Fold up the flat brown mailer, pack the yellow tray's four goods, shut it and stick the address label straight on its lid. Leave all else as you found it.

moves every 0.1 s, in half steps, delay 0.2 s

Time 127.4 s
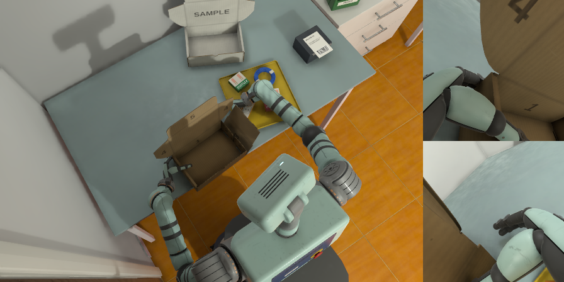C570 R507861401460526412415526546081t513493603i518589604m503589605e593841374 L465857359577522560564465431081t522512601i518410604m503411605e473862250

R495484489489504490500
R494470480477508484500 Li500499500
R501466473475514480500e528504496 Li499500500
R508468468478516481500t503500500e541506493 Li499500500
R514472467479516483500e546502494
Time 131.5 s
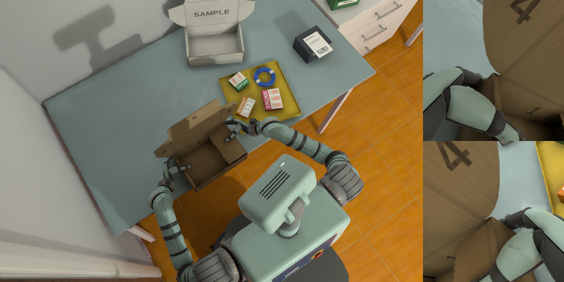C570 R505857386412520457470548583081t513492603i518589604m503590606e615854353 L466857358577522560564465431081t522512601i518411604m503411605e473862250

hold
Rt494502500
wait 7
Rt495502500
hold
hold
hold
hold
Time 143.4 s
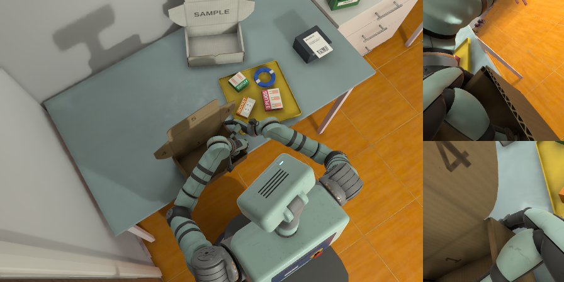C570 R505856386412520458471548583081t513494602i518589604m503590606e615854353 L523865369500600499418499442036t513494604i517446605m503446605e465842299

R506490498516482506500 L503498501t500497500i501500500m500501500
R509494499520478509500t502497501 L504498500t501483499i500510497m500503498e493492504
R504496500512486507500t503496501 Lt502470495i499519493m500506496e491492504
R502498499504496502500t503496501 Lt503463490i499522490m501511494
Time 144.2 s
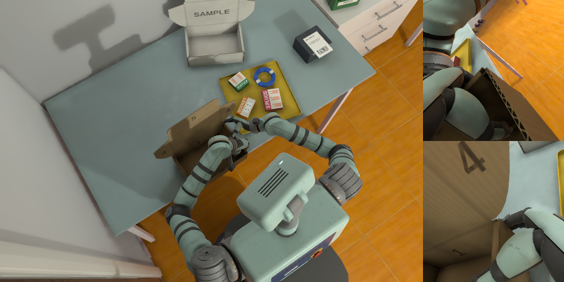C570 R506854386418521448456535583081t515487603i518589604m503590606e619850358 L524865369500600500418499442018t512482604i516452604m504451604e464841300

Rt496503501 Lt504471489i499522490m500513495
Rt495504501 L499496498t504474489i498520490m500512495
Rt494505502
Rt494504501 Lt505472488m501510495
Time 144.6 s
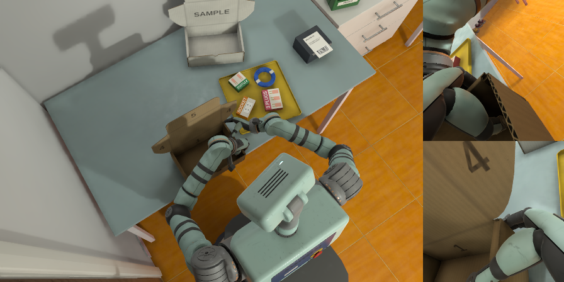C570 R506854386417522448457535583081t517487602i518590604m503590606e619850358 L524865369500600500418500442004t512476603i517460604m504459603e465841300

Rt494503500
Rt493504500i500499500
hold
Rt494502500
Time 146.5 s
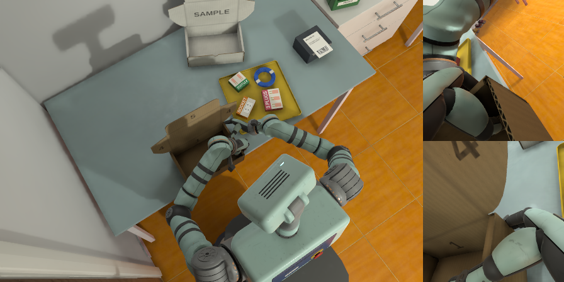C570 R505858386417522448457535583081t529489602i519590604m503590606e617851357 L524865369500600500418500442004t512477604i517462604m503460604e465841300

Rt479506502 Lt500500499i500498500
Lt501501499i502498500m500498500
R496524493i497498501 Lt501501500i501498500m500498500
Rt475506503 Lt501503500i500496500m500496500
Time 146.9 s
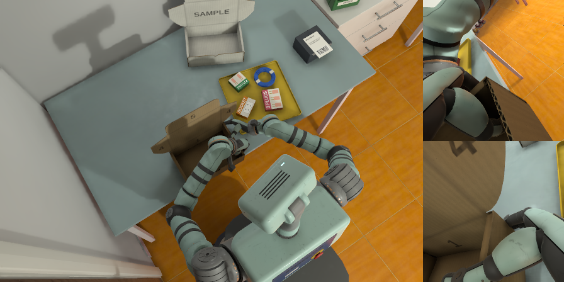C570 R505859385418523448457536583081t535489600i518589604m503590606e617851357 L524865369500600500418500442008t511480604i517460604m502459604e465841300

Lt501507500i500485501m500485500
Lt501509500i500482501
Lt501505501m501487501
Lt501499500m501493501
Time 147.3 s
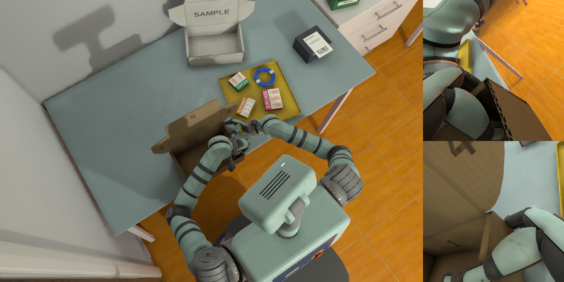C570 R505859385418523447457536583081t536489600i517590604m503590606e617850357 L524865369500600500418500442022t512485604i517451605m502449604e465841300

R496522493t474506503 Lt500496500i501497500
Ri499497501 Lt500495500
Rt473507503 Lt500496500
hold
hold
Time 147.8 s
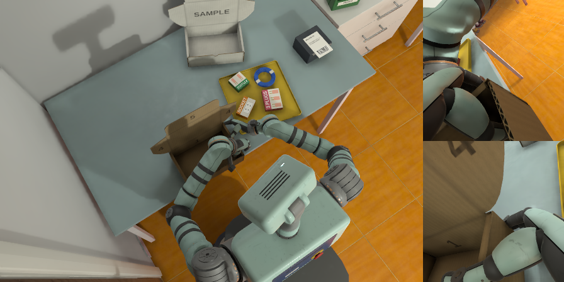C570 R505859385418523448457536583081t536489600i517589604m503590606e617851357 L524865369500600500418500442032t513484604i518440605m503440605e465841300

Rt473506503
Rt472507503 Lt500498500
hold
Rt472507503i499497501
Rt472507503 Lt500498500
Rt471507503 Lt500498501
hold
Rt471508503
Rt471508503
Rt470509503
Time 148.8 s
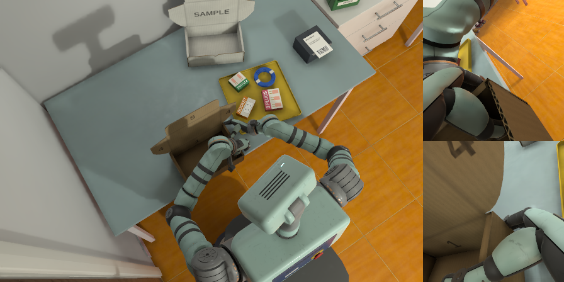C570 R505859385418523448457537583081t534487600i518589604m503590606e617851357 L524865369500600500418500442030t513482605i518440605m503440605e465841300

hold
Lt500499499
Rt469509503
Rt469509502i500498501
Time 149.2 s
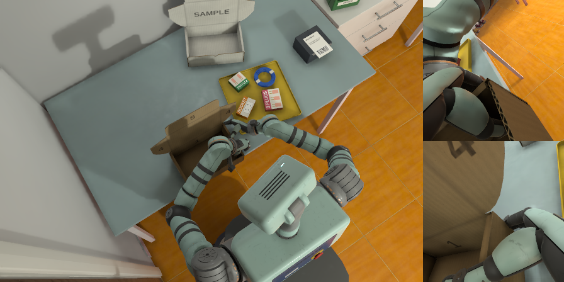C570 R505859385418523448457537583081t533487600i518589604m503590606e617851357 L524865369500600500418500442029t513482605i518440605m503440605e465841300

Rt469510502
hold
hold
Ri499497501
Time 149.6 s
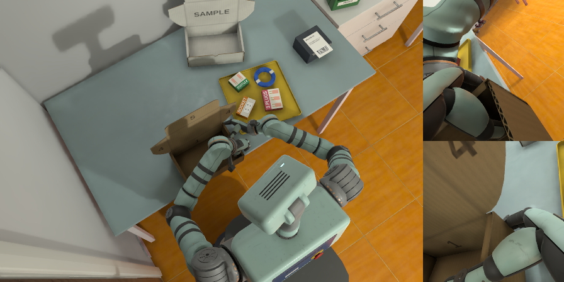C570 R505858385418523448458537583081t531488601i518590604m503590606e617851357 L524865369500600500418500442030t513482604i518440605m503440605e465841300

hold
hold
Rt473507501
hold
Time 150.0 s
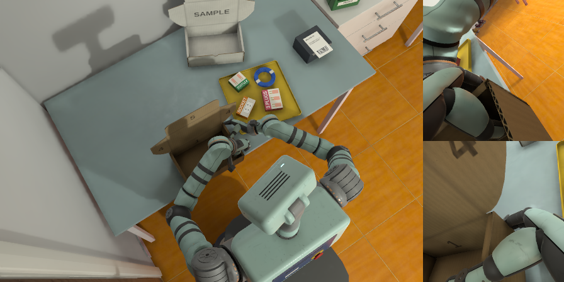C570 R505858385418523448458537583081t530488602i518590604m503590606e617851357 L524864369500600500418500442029t513482604i518440605m503440605e465841300

hold
Ri498497501
hold
Ri498496501 L498482501500502500500
Rt473512501i499496501 L493446497500506500500
R500514496502502506500t475512502 L488422496500510500500
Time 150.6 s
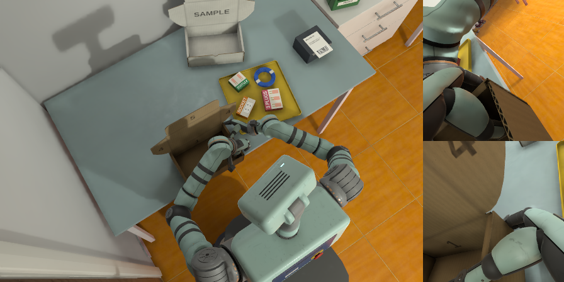C570 R505859385418523448458537583081t529484600i518590604m503590606e617851357 L524865369500600500418500442029t513482604i518440605m503440605e465841300

R502492499502508506500t478511502 L485416495499510498500t500501500
R508478505500514504500t481509502i499500500 L472428490499508498500t500506500i500494500m500494500
R520474509494518502500i500501500 L441456479t500512500i500489500m500489500e455480482
R532476513489522498500t495506501i501502500 L416478466502502499500t500516500i500485500m500484500e447496455
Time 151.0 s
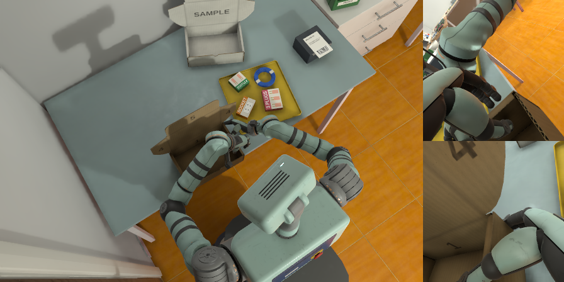C570 R505858385416523450461537584081t521487601i517586605m503590606e617852356 L522850368500600500415500447029t513481604i518440605m503440605e459833305

R540482514484524494500i501502499 L403490460501502497500t500518500i500483500m500483500e442500440
R542486506490516495500t501498501 L400496460t500517499i500484500m500482500e446500435
R540488491506496498500t502496501e534488494 L398500461499500498500t500513499m500487500
R538486478519480500500t501496500e545476504 L397502462t500508499i500493499
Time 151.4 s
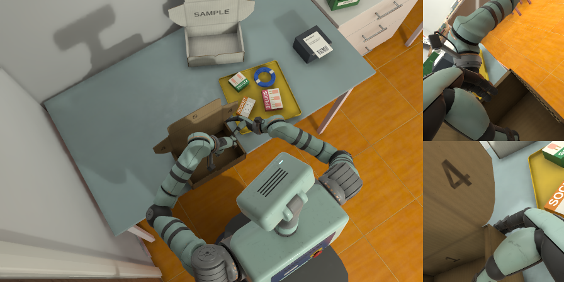C570 R511853389410522462476546586081t509494603i517588605m503590606e620853352 L505844362501600501414502449061t513497605i518424605m503424605e448830297

R538484473524474501500t502497500e551468510 L395502463501500497500
R536482474527472501500t502498500e548464512 L417500471
R531482475526472500500e541464516 L459500484
R523478480526472500500e530464524 L490500495
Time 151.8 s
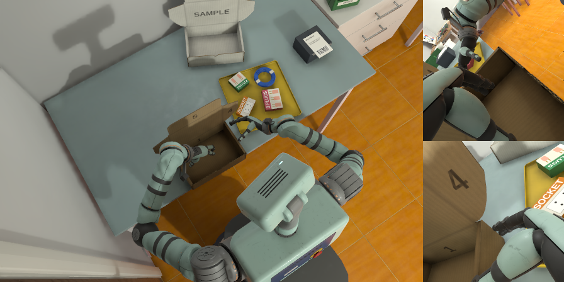C570 R520851386414528457468536587081t511490603i517586605m503590606e630848352 L483843354503600502414504450081t512511603i518412605m503411605e437830282

R513476487523472499500e517466530
R507474488525470498500
R504474488525470498500
R503474486525472498500
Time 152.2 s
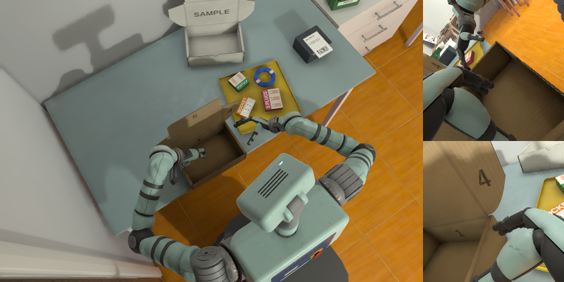C570 R525846381425538446449520584081t512489603i517586605m503590606e637840356 L477843352503600502414504450081t513511603i518412605m503411605e435829278

R503472486525472498500
R501478490524472496500
R496488493524472496500
R492496495525472498500
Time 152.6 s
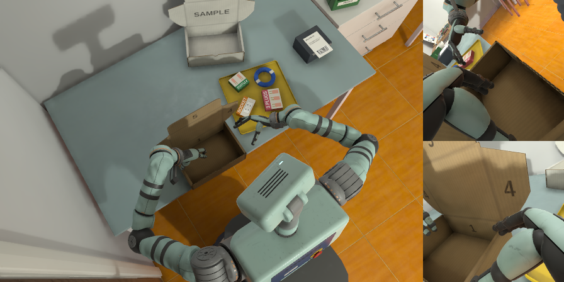C570 R527841379438550439432505573081t513489603i517586605m503590606e638834363 L477843352503600501414504449081t513511603i518412605m503411605e436829278

R491498497525472498500
R490498495525472498500
R490500495525472498500e467504519
R488500496525472498500
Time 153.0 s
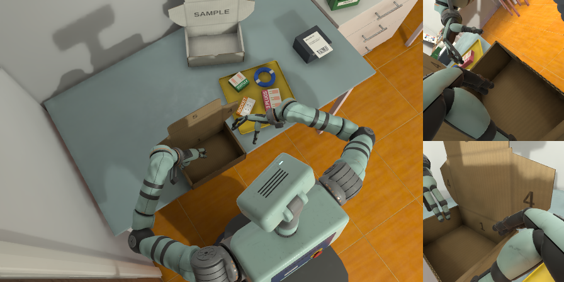C570 R526841378453563438418494557081t513489603i517586605m503590606e634831369 L477844352503600501414503449081t513511603i518412605m503411605e436829278

R488500496525472498500
R490498495525472498500
R490498495525472498500
R490500495525472498500
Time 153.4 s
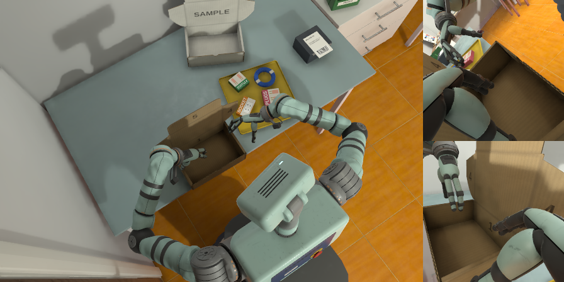C570 R523842377467575443408486536081t513489603i517586605m503590606e627831373 L477844352503600501414503449081t513511603i518412605m503411605e436829278

R490500495525474498500
R490500492525472498500
R490500492525472498500
R490498495525472498500
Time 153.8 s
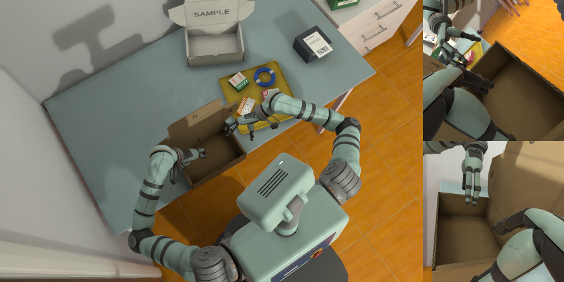C570 R521842377479585453402483512081t513489603i517586605m503590606e621829377 L477844352503600501414503449081t513511603i518412605m503411605e436829278

R490498495526472500500
R490500492526472500500
R491500494525474498500
R491500494525474498500
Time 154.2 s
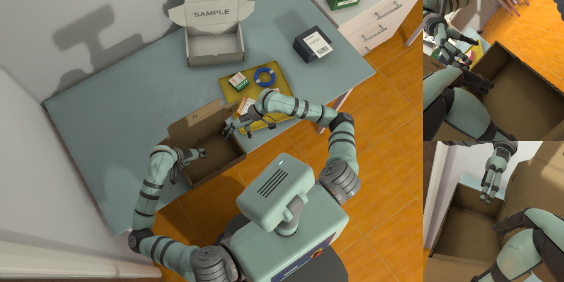C570 R519843376489594467402484487081t513489603i517586605m503590606e615826381 L477844352503600501414503449081t513511603i518412605m503411605e436829278

R491500494525472498500
R490500492525472498500
R490500492525472498500
R494500494521478499500e474500505
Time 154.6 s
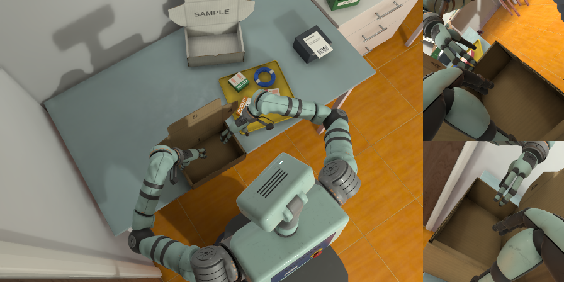C570 R517844376495599484407490465081t513489603i517586605m503590606e609824384 L477844352503600501414503449081t513511603i518412605m503411605e436829278

hold
R501496497
R502496499500500500500
hold
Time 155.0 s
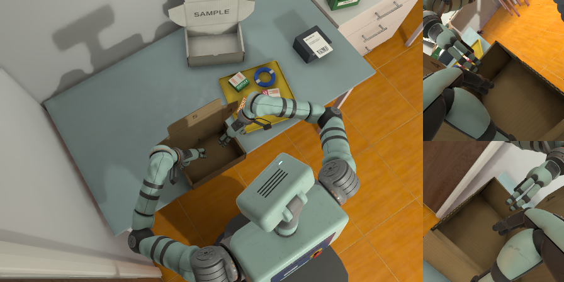C570 R516845375498600497414496450081t513489603i517586605m503590606e605824385 L477844352503600501414504449081t513511603i518412605m503411605e436829278

hold
hold
R502496496 L498498497
R505496497
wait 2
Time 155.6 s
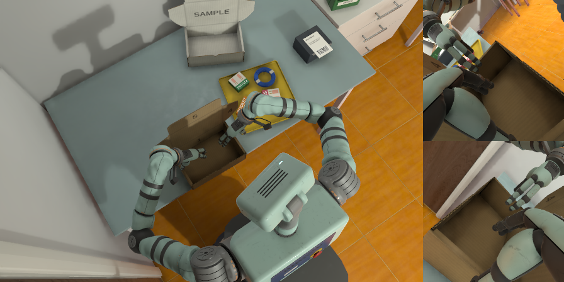C570 R516844375498600497414496450081t513489603i517586605m503590606e605823385 L477844352503600501414504450081t513511603i518412605m503411605e435829278

hold
Le512514507
Le539544516
Le563564524
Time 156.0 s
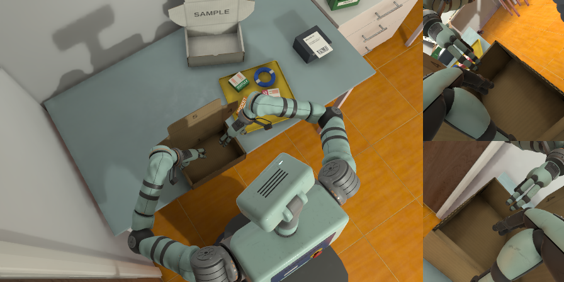C570 R516844375498600497414496450081t513489603i517586605m503590606e605823385 L477844352503600501414503449081t513511603i518412605m503411605e435829278

Le576562529
Le580554532
R501498497 Le578542533
Le574532533
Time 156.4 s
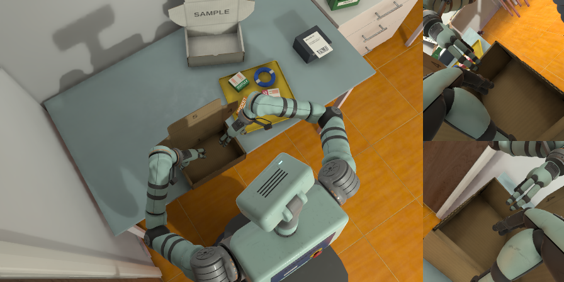C570 R516844375498600497414496450081t513489603i517586605m503590606e605823385 L477844352504600502414504450081t513511603i518412605m503411605e447840282

Le568524532
Le559516529
hold
hold
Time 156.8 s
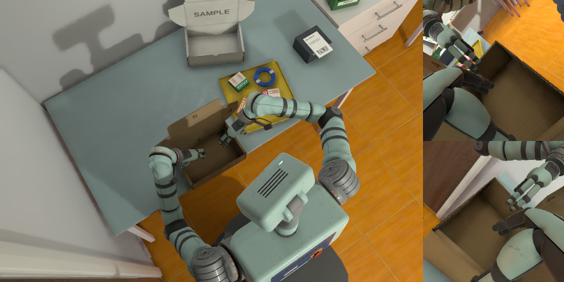C570 R516844375498600497414496450081t513489603i517586605m503590606e605823385 L477844352504600501414504449081t513511603i518412605m503411605e463848288

hold
hold
Lt500501500i500497499m500499500
Lt500507497i500491495m500494497
Lt500514493i499487493m500487493
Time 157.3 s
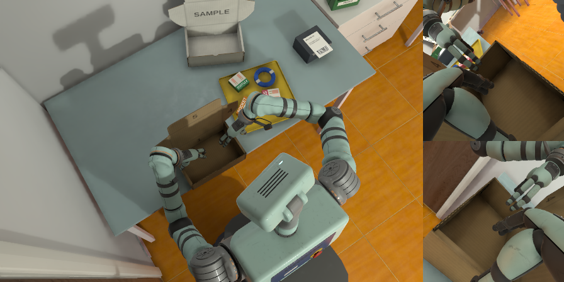C570 R516844375498600497414496450081t513489603i517586605m503590606e605823385 L477844352503600501414504449081t513511603i518412605m503411605e467849290

Lt499516489i499482488m500486491
Lt500514489i500485489m501486489
Lt500508492i500488490m501490491
Li500493493m500494495
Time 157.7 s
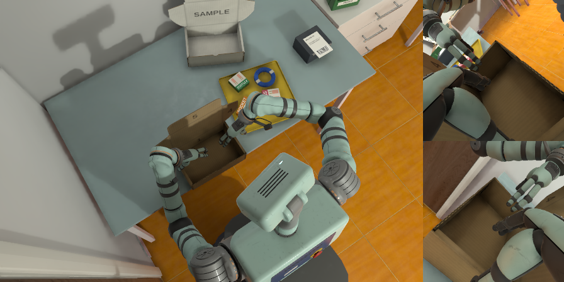C570 R516844375498600497414496450081t513489603i517586605m503590606e605823385 L477844352503600501414504449081t512523597i517401600m503400599e467849290

Li500494494m500497498
Li501496495
Li501496496
Li501497496
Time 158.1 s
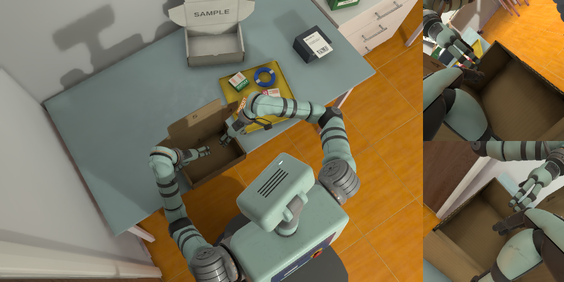C570 R516844375498600497414496450081t513489603i517586605m503590606e605823385 L477844352503600501414504449081t512531589i517390593m503390591e466849290

Rt500496498i500509496m500503498 Li500497496
Rt499489494i500517491m500510494 Li500498496
Rt500483490i500521488m500513492
Rt499485489i501520486m500517488
Rt501490492i501512490m500513490 Li500501500
Ri500506494
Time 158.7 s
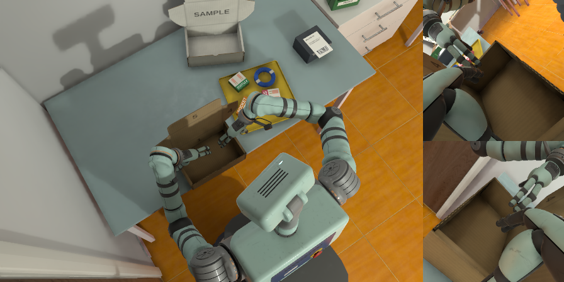C570 R516844375498600497414496450081t512479598i517599600m503598601e605823385 L477844352503600501414504449081t513531589i518389590m504389591e466849290

Rt501498497i500503495
Rt500499498
hold
R502500499i500501498 L497498495
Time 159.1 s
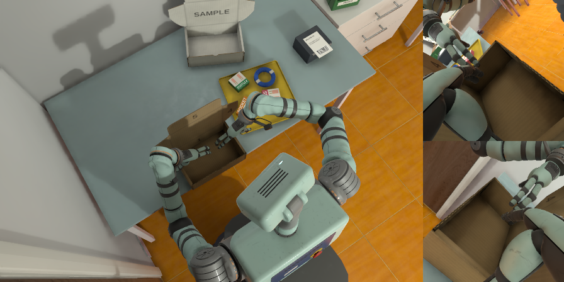C570 R516844375498600497414496450081t513470590i517609593m503611591e605823385 L477844352503600501414504449081t513531589i518390590m504389591e466849290

R507532503500498500500 L469508477
R513568506 L441524460500498500500e462508453
R510584501 L449546466e483516451
R503582498t500502502i500498502m500497502 L477566484t500498502i500503503m500502502e519524466
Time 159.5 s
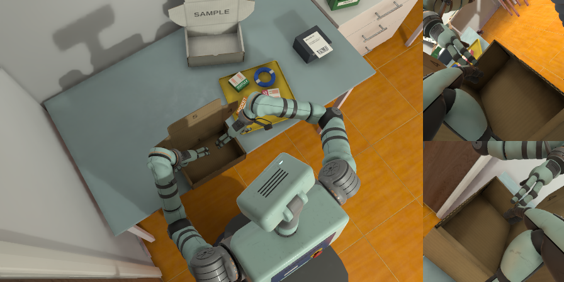C570 R517848376498600497414496449081t513469589i518610589m503611591e606825384 L474845350503600501414504449081t513531589i518390590m504389591e465849288

R503560498t500507507i500492507m500492507 L494572494t500493506i500509507m500508506e536526479
R503534498t500511509i500488509m500488509 L501568497t500489509i500512509m500512509e534522483
R502522499t500510507i500491506m500490507 L502550499t500490508i500507505e523514488
R499518498i500494504 L502530499i500505503e515508493
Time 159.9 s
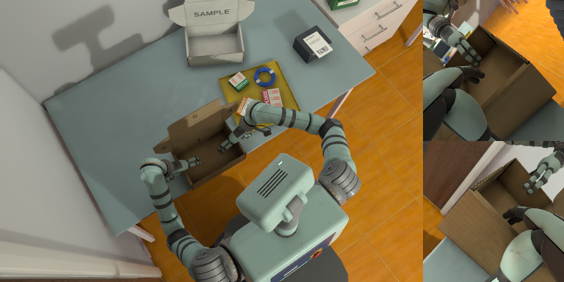C570 R518865376498600496414496449081t513471591i518608592m503608593e608835378 L467858346504600501414504449081t513529591i518393593m504392593e466854279

R499518498t500502501m500499500 L501520497t500499501i500504502m500501500e509506496
R502522499t500493495i500500501m500499501 L500516500t500496500i500510504m500504501e505504497
R503502501t500498499i500495503m500496503 L498518501t500503498i500501501m500501501e504504495
R504474502t500505503 L498520501t500499500i500500501m500503502e501504494
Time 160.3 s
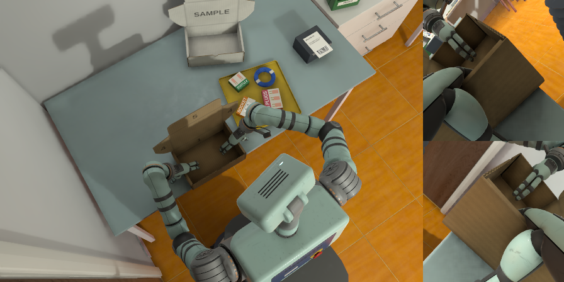C570 R518868376497600497414496449081t513481598i518598599m503598600e608836376 L467867346503600501414504449081t512519599i518402599m504401600e470856277

R509454511504500495500t500509505m500499500 L497498499t500498502i500501501m500503503e474496489
R516444521507500488500t500511504i500488504m500494501 L493470497499500503500e453484490
R522446526509500485500t500499499i500499500m500498501 L485450495496500505500t500496502i500502501m500502502
R528448525509500485500t500499500i500502500 L476442489494500509500t500493502i500505502m500504501
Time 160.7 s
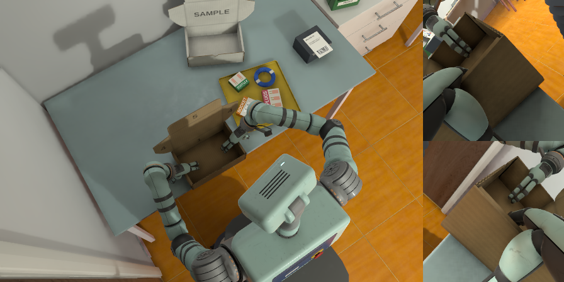C570 R520863377499600498414498449081t513483600i517594602m503595602e608833379 L468867346503600501414503449081t513518599i518405601m504404602e467856275

R533466522508500490500t500499501 L470446486493500514500t500498501i501500500m500501500
R534486519t500501501 L464450485491500515500i500499500
R522496512 L463468483492500510500
R506498506t500501500i500499500 L464486485498500504500e480486494
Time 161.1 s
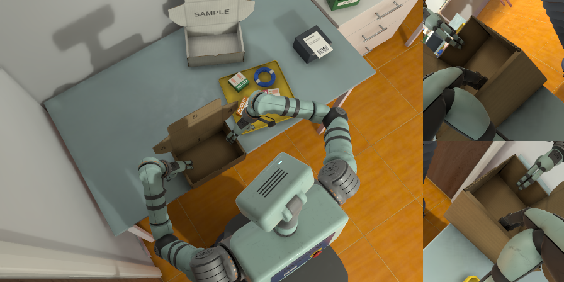C570 R525854383509600504414510449081t513484601i518593602m503593603e610823385 L462857345496600498414495449081t512513602i518410603m504408604e453848275

R491498523499498498500 L467496505e499494510
R479500545499496498500i500491503 L469500530500498500500i500509504e506492532
R473500558500496500500i500488504m500496501 L469500541500496500500i500512505m500503501e508488542
R474500560501496502500i500487505m500495502 L472500545500496500500i500513505m500504501e509488544
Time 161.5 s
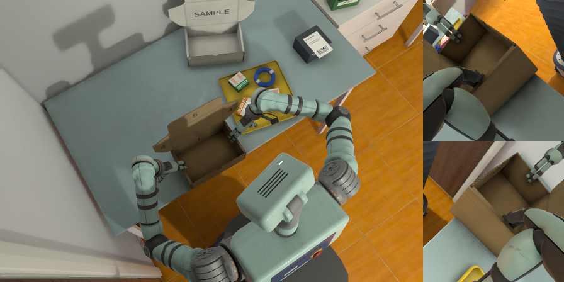C570 R527853386510599504415510449081t513486601i518601598m503596602e611822385 L455853343491599494415490449081t512514602i518399598m504404603e447843275

R474500560503496501500i500487505m500494502 L472498545501496502500i500514505e513486546
R473500558502496499500i500487505 L471498543501496502500i500514505m499505502e513484546
R474500560503496501500i500486506m500494502 L469496541503496501500i500514505e513482546
R474500560503496501500i499486506m500493502 L469498541503496501500m499505501e513480546
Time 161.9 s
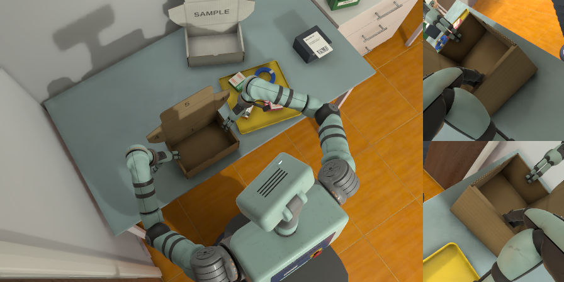C570 R520854399509599503417510446081t513486601i518597599m504596603e601820387 L449853354491599493416489447081t512514602i518403600m504404603e448840284

R474500560i499485506 L471500543501496502500i500514505e513476546
R478500557503498501500i499483506m500493502 L471500540501496502500i500515506m500506501e512472545
R489500538503498501500 L479498523i500516506e507482529
Ri499483506
